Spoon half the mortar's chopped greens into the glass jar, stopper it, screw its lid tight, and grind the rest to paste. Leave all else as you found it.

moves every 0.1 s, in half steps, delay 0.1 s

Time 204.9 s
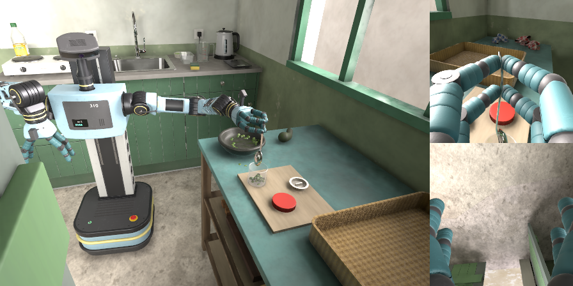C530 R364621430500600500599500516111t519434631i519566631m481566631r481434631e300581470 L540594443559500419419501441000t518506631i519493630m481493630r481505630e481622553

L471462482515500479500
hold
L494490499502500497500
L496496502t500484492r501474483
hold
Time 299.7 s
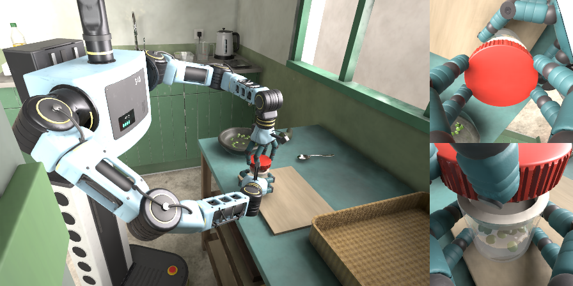C530 R542646438528531591596500471061t519462630i519540631m481540631r481462631e469601346 L543627439500600500427500432061t519538630i519461631m481460631r481540631e505573505

L499512494i503547483m503547483r503453483
L499512494i503547483m503547483r503453483
L498512496i503547483m503547483r503453483
L497512498i503547483m503547483r503453483
L498512499i503547483m503547483r503453483
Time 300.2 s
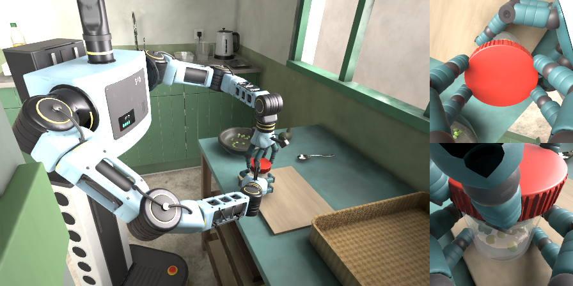C530 R542646438528531591596500471061t519462630i519540631m481540631r481462631e469601346 L543630439500600500427500432061t519538630i519461631m481460631r481540631e505574505

L498512499i503547482m503547483r503453483
L498512499i503547482m503547483r503453483
L498498499i503547482m503547483r503454483
Li503547482m503547483r503454483
Li503547482m503547483r503454483
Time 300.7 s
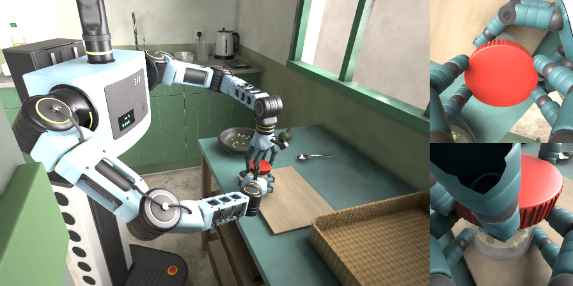C530 R542646438528531591596500471061t519462630i519540631m481540631r481462631e469601346 L543631439499600500427499432061t519538630i519461631m481460631r481540631e505575504

Li503547482m503547483r503454483
Li503547482m503547483r503454483
Li503547482m503547483r503454483
Li503547482m503547483r503454483
L497500498i503547482m503547483r503454483
L497504498i503547482m503547483r503454483
Li503547482m503547483r503454483
L498506499i503547483m503547483r503454484
Li503547482m503547483r503454483
Li503547482m503547483r503454483
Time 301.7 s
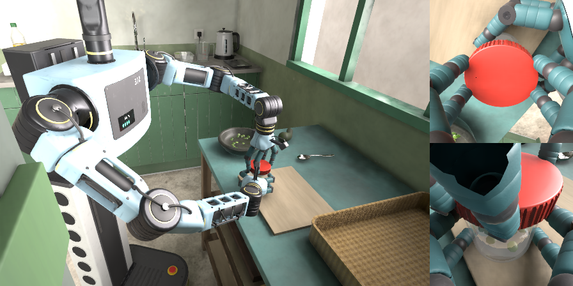C530 R542646438528531591596499471061t519462630i519540631m481540631r481462631e469601346 L543632438499600500427500432061t519538630i519461631m481460631r481540631e505575504

L498502499i503547483m503547483r503454484
L496500500i503547483m503547483r503454484
Li503547483m503547483r504454484
L500500500t498472494i504547482m504547483r504454483
L500496500i504547483m504547483r504454484
L498498499i504547482m504547483r504454483
